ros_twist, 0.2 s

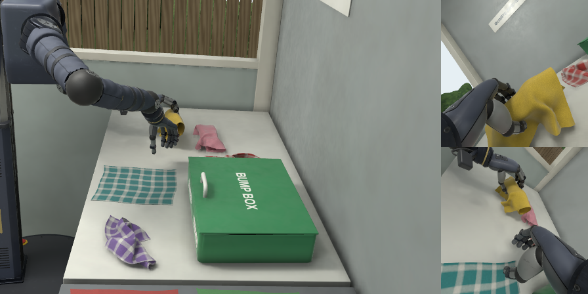R 441 -221 83, 0 1 -100, 63 78 0, 52, tips 15 13 124, 21 80 126, 4 80 125, -13 81 121, -27 83 109. L 522 41 95, 73 -6 -68, -68 6 -73, 49, tips 16 -9 124, 21 -75 126, 4 -73 125, -13 -70 122, -27 -68 109. Base. Camera 187 -1924 832, 25 89 -39, 97 -23 8

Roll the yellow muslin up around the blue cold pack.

right_twist: {linear: {x: 0.000, y: 0.000, z: 0.000}, angular: {x: 0.00, y: 0.00, z: 0.00}}
right_gripper: {position: 0.052}
right_thumb: {thumb_x: 0.000, thumb_y: 0.000, thumb_z: 0.000}
right_index: {index_x: 0.000, index_y: 0.000, index_z: 0.000}
right_middle: {middle_x: 0.000, middle_y: 0.000, middle_z: 0.000}
right_ring: {ring_x: 0.000, ring_y: 0.000, ring_z: 0.000}
right_little: {little_x: 0.000, little_y: 0.000, little_z: 0.000}
left_twist: {linear: {x: 0.062, y: 0.011, z: -0.004}, angular: {x: -0.05, y: -0.49, z: 0.04}}
left_gripper: {position: 0.035}
left_thumb: {thumb_x: 0.000, thumb_y: 0.000, thumb_z: 0.000}
left_index: {index_x: 0.000, index_y: 0.000, index_z: 0.000}
left_middle: {middle_x: 0.000, middle_y: 0.000, middle_z: 0.000}
left_ring: {ring_x: 0.000, ring_y: 0.000, ring_z: 0.000}
left_little: {little_x: 0.000, little_y: 0.000, little_z: 0.000}
cmd_vel: {linear: {x: 0.000, y: 0.000}, angular: {z: 0.00}}
